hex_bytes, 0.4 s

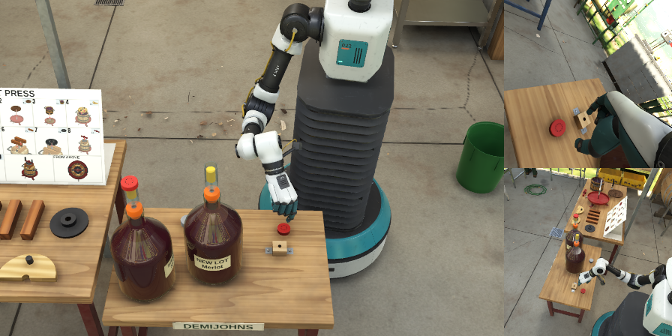R 124 1373 1152, -11 99 -7, 55 0 -83, 34, tips 15 13 125, 15 80 125, 7 44 74, -10 40 66, -21 39 59. Base. Camera 1483, 2 72 70, 100 -2 0

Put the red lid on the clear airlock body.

90C7BDAD88167F27AAA5E800800800800800800800800800800800800800800800800800800
